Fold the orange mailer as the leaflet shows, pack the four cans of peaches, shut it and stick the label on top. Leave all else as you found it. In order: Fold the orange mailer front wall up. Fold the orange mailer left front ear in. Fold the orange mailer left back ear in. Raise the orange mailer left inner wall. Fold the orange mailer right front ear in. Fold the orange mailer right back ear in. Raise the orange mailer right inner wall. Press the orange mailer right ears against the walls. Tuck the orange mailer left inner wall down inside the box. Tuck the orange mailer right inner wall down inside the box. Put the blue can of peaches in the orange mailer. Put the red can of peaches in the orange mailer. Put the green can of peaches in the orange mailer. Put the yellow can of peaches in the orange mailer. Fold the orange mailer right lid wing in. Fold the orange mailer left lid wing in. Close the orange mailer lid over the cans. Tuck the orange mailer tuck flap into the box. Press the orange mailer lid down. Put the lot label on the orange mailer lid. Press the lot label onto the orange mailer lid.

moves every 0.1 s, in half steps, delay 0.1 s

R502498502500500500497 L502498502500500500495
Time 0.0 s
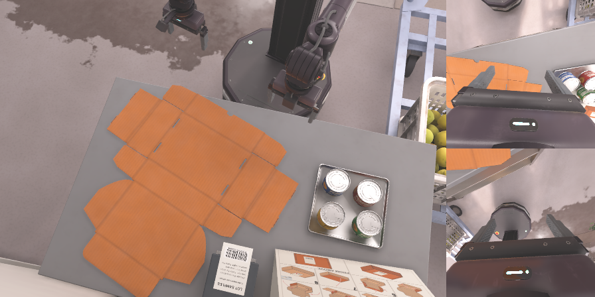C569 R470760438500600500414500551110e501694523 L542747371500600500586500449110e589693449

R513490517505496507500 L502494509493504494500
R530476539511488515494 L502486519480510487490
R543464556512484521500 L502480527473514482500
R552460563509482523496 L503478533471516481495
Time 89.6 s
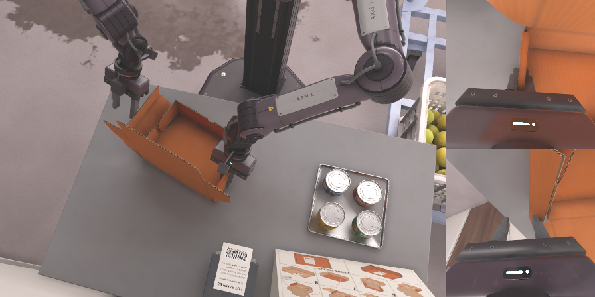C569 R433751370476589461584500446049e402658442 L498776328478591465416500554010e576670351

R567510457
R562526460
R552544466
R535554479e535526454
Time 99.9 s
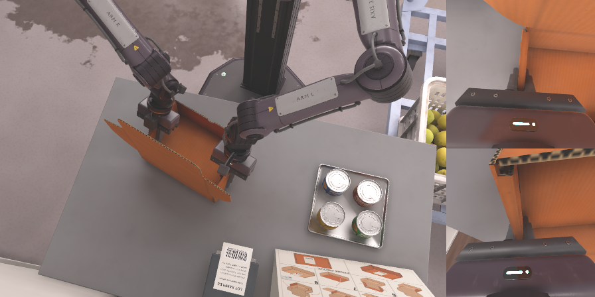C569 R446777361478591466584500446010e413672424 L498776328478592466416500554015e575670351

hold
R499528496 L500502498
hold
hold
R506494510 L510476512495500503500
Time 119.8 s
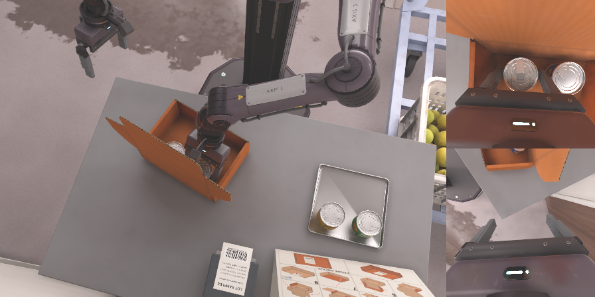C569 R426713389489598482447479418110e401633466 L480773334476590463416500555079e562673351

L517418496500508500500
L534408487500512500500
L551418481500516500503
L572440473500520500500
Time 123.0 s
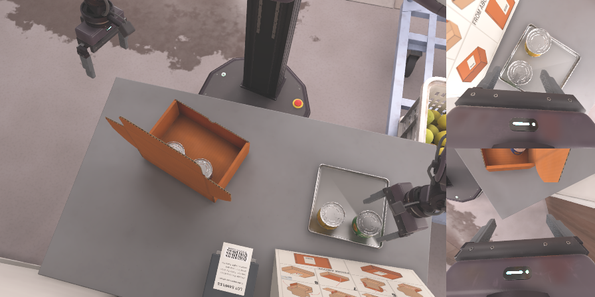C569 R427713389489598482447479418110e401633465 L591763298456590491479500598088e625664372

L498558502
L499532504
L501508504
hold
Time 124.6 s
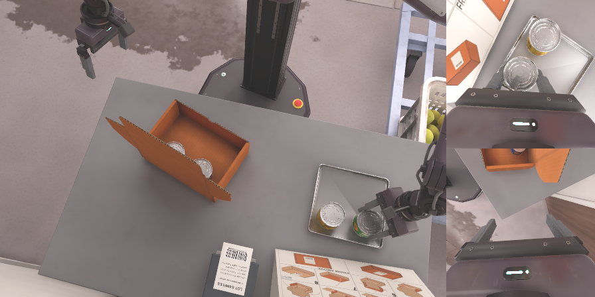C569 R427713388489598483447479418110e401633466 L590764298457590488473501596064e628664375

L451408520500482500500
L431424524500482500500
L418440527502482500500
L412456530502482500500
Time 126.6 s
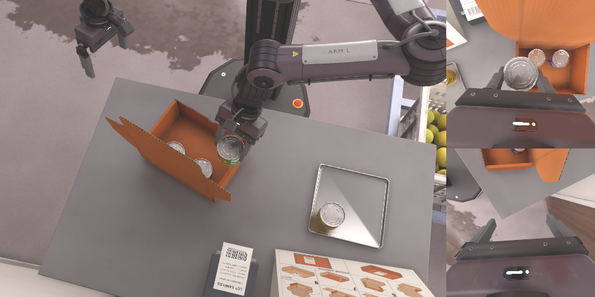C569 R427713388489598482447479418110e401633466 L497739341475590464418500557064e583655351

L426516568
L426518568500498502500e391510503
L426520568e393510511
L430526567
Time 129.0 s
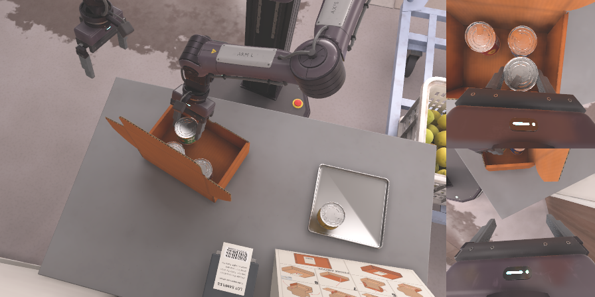C569 R426713389489598482447479418110e401633465 L471769363476590463416500555064e545672356

L503532503500500500515e493514505
L502514500e493502503
hold
hold
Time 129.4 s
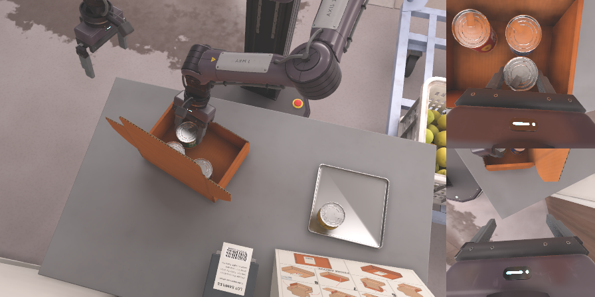C569 R426713389489598482447479418110e401633466 L471774363476590463416501555064e544674356

hold
L503498503
L504492501
L509454498500498500500
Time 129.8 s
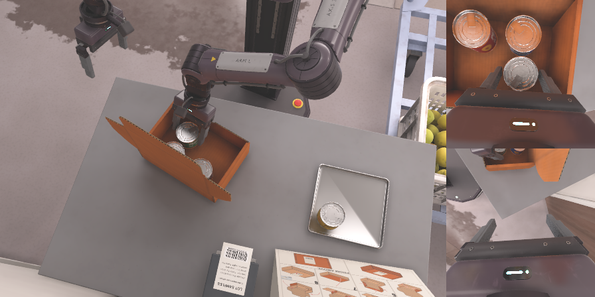C569 R426713389489598482447479418110e401633465 L471773363476590463416501555079e544673356

L519414490500496500500
L535404479500494502500
L552414466500494500503
L571438456500494500500
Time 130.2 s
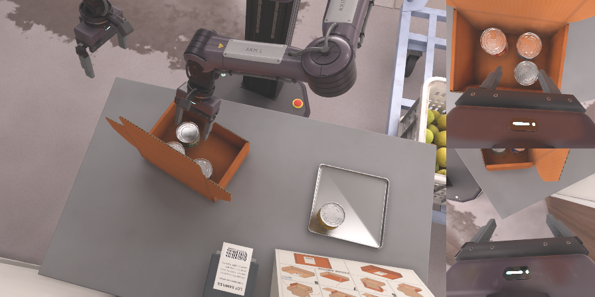C569 R426713389489598482447479418110e401633465 L478754359477590462414500552079e553663352

L583460447500492500500
L591482442500492500500e597480488
L593494441500494500504e603486496
L592502442500494500500e603492504
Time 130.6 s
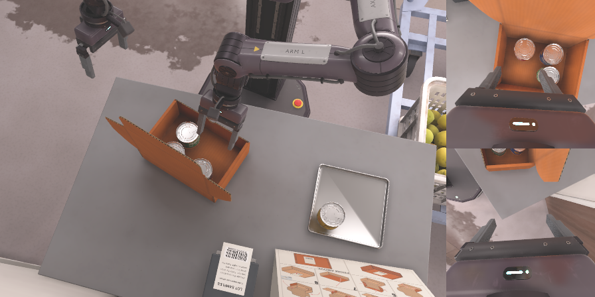C569 R427713389489598482447479418110e401633466 L497749347479590461412500547083e576658350

L592504442500494500500e602500510
L592506442500494500500e600504518
L594508443500494500500
L594510445500494500503
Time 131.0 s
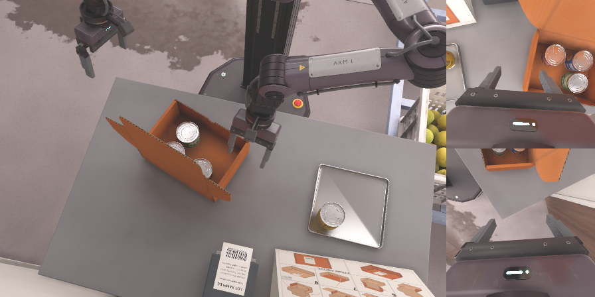C569 R427713389489598482447479418110e401633466 L517751334481590460410500543083e599658355

L594512447500492500500
L594510447500492500500
L594508447500494500500
L592504444500494500500e558502541
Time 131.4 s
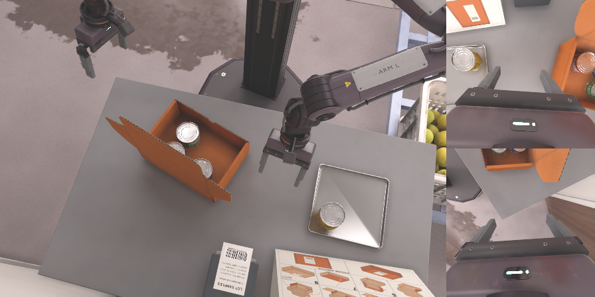C569 R427713388489598482447479418110e401633466 L538753322483590459408500538086e618661365

L592502444498494500500e551502540
L590500444498494500500e542504540
L590504444500492500503
L586516445500492500500
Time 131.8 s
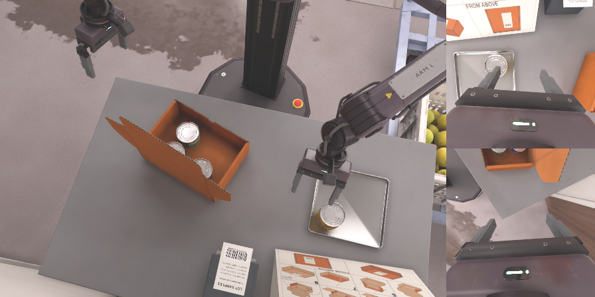C569 R427713388489598482447479418110e401633465 L558754309485590458406500534086e628662375

L576528453
L545520473
L514504493498498500500
hold
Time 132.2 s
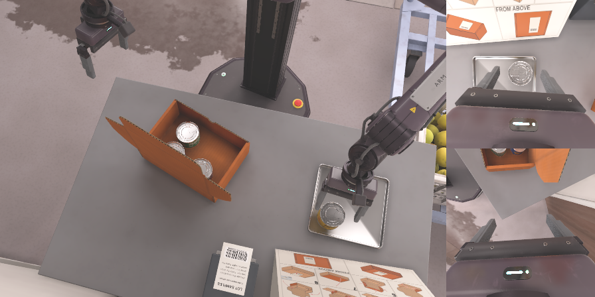C569 R427713388489598482447479418110e401633465 L569758302486590458405500532089e630663377

hold
hold
hold
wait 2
L497498503
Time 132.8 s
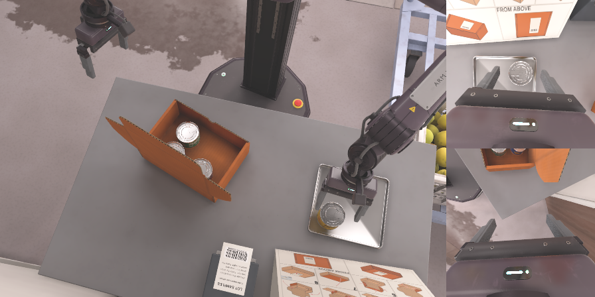C569 R427713388489598482447479418110e401633465 L569758303486589458405500531089e630663377

hold
hold
hold
L497530503
L495560503
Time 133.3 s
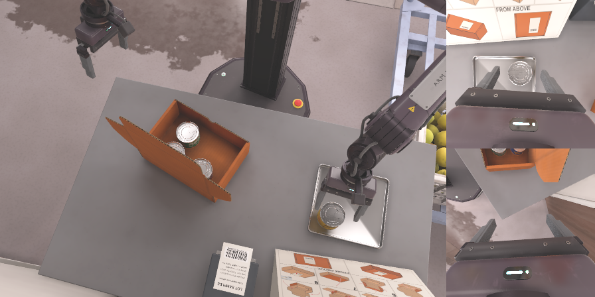C569 R427713388489598482447479418110e401633465 L568759303486589457405500531089e629663376

L498568502
L500558502500500500500
L501534504
hold
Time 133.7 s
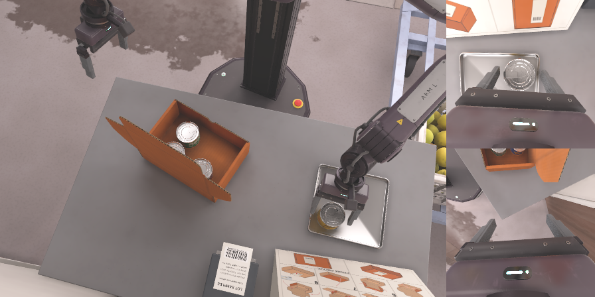C569 R427713388489598482447479418110e401633465 L568773303487590458405500531089e625666372

hold
L500496502500500500460
L500498502500500500460
L500498502500500500460
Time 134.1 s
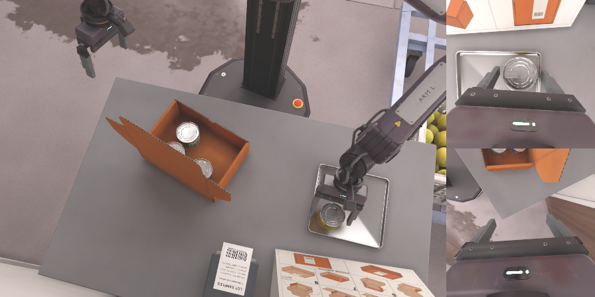C569 R427713389489598482447479418110e401633465 L568773303486590458405500531089e625666372

hold
L500498502500500500460
L500498502500500500460
L498492502500500500490
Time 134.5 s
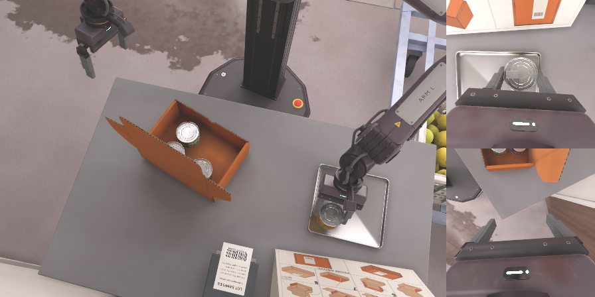C569 R427713388489598482447479418110e401633465 L568773303486590458405500531064e625666372

L490456508500504500490
L478420516500506500490
L456416531498508500500
L435434543498508500500
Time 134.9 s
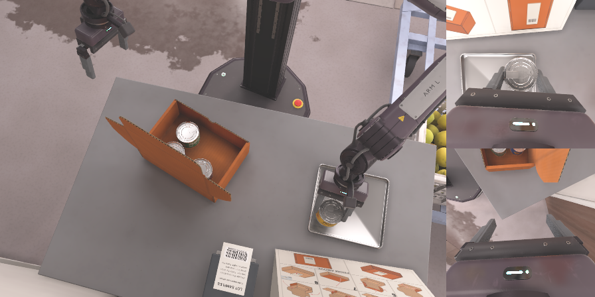C569 R427713388489598483447479418110e401633465 L565763305485590458406500534064e628664375

L421456550500508500500
L414472555500508500500
L414482557500508500500
L416486557500508500500
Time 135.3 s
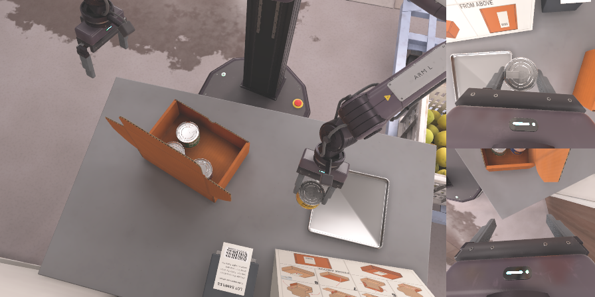C569 R427713388489598482447479418110e401633465 L547754316483590459408501540064e623663370

L417486560500508500500e444490457
L415482559500508500500
L416476557500508500500
L417476560502508500500
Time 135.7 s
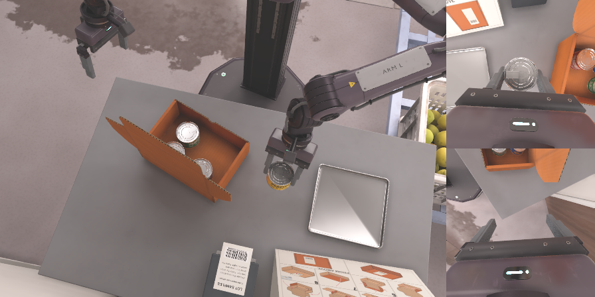C569 R427713388489598482447479418110e401633465 L528751328480590460411500545064e610661360

L418480558500508500500
L416484555500508500500e408490463
L412488554500508500500e400492470
L413492553500508500500e398494478
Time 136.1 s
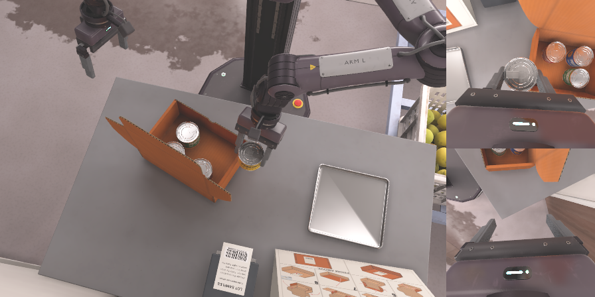C569 R427713388489598482447479418110e401633465 L509747340478590462414500551064e590659352

L415500553500508500500
L420504546500506502500
L452504531
L487500512
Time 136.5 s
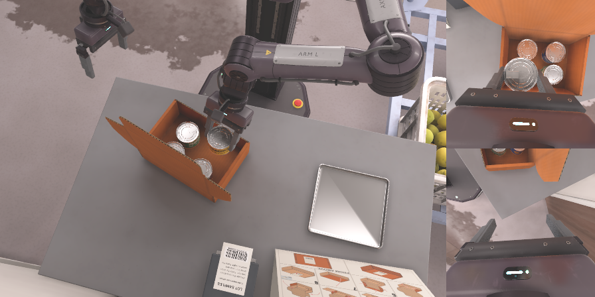C569 R426713389489598482447479418110e401633466 L491748350476590463416500555064e572660350

hold
hold
hold
hold
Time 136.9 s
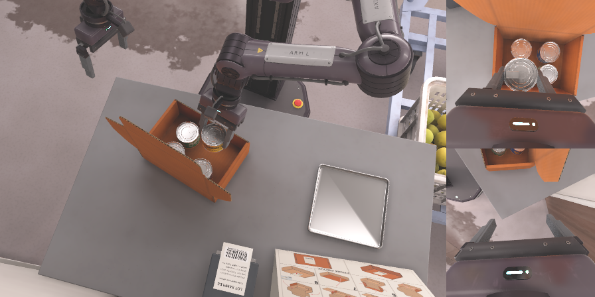C569 R427713389489598482447479418110e401633466 L491748350476590463416500555064e572660350

hold
L504498501
hold
hold
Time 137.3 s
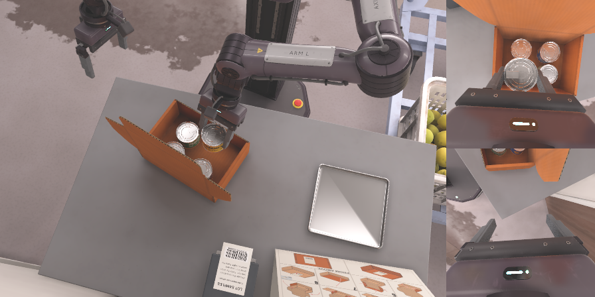C569 R426713389489598482447479418110e401633466 L491748350476590463416500555064e572660350

hold
hold
L502526502
L502556502
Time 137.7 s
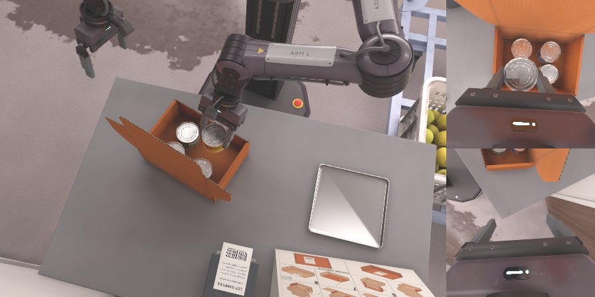C569 R427713389489598482447479418110e401633466 L491751350476590463416500555064e572662350

L502566500
L502562500
L503562503
L503560503e489528504
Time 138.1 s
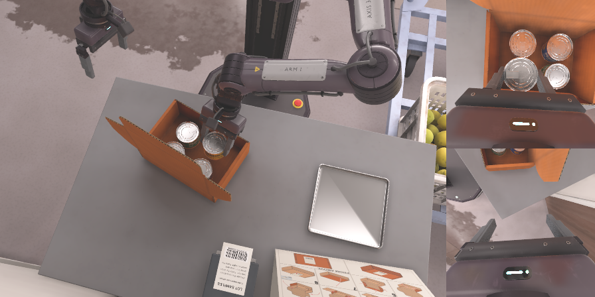C569 R427713388489598482447479418110e401633466 L491766350476590463416500555064e570670350

L503548503
L502532502500500500515
L502514500
hold
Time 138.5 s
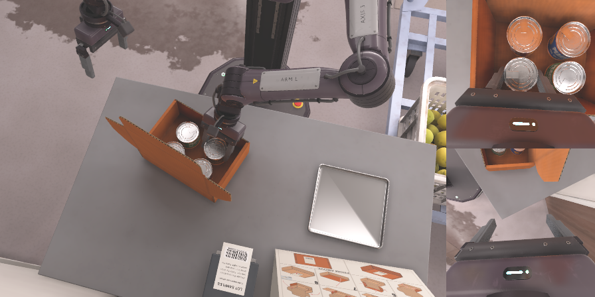C569 R427713389489598482447479418110e401633466 L491774350476590463416500555065e569673351

hold
hold
hold
L502492500500498502500
L504460501503490505500
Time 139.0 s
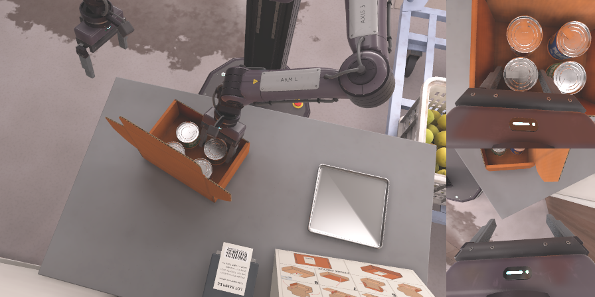C569 R426713389489598482447479418110e401633466 L491773350476590463416500554079e569673351

L506424499506480510500
L511410496507472514500
R505494495 L518412494509468514503
R507476460 L525416489509468514500e539464498
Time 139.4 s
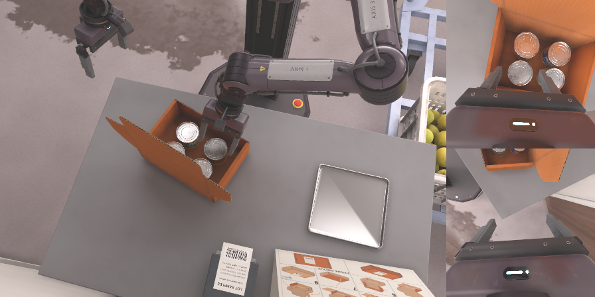C569 R427713388489598482447479418110e402633465 L493755349475589463408489537079e576667350

R507458422 L530420484509468516500e547462500
R511450404e545450418 L540428476509468516500
R515450403e557448418 L549434472509468514504
R521458404500502502500e557464416 L554438469509468514500
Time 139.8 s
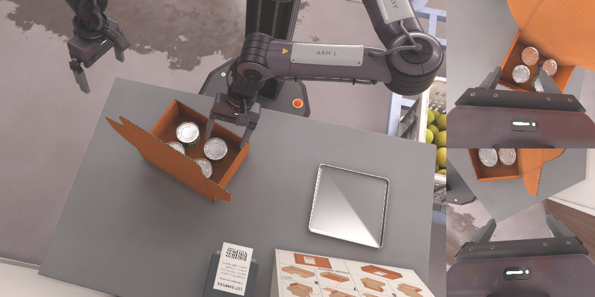C569 R429703369489598483447480418110e411623450 L501739344473589462404476512083e589660352

R527472404e557484408 L553440463509468514500
R536490403e559498407 L547442455509468514500
R542506403e563510407 L536444448509468516500
R548524410e565522410 L522444439509468516500
